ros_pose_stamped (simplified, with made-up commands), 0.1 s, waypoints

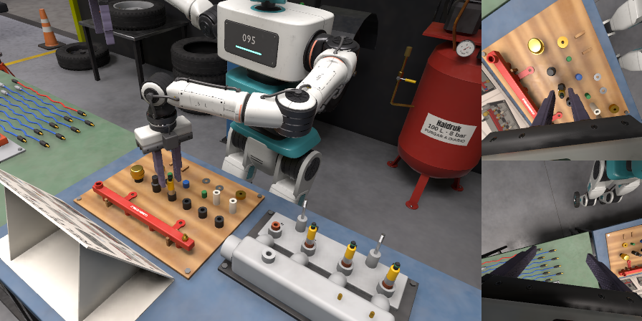R 350 -460 308, 0 0 -100, 26 97 0, 128. L 502 47 72, -1 0 -100, -97 22 1, 34. Base. Camera 897 636 651, -61 -53 -60, -67 74 4
right_pose: {position: {x: 0.3497, y: -0.4599, z: 0.3082}, orientation: {x: 0.131, y: 0.991, z: 0.002, w: 0.001}}
right_gripper: {position: 0.1280}
left_pose: {position: {x: 0.5016, y: 0.0472, z: 0.0723}, orientation: {x: 0.624, y: -0.782, z: -0.002, w: 0.003}}
left_gripper: {position: 0.0336}
base: {forward: 0.0000, left: 0.0000, turn_left: 0.000}

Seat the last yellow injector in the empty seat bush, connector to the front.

right_pose: {position: {x: 0.3493, y: -0.4605, z: 0.3078}, orientation: {x: 0.128, y: 0.992, z: 0.000, w: -0.001}}
left_pose: {position: {x: 0.5013, y: 0.0471, z: 0.0626}, orientation: {x: 0.616, y: -0.788, z: 0.000, w: 0.001}}
base: {forward: -0.0004, left: 0.0000, turn_left: 0.000}
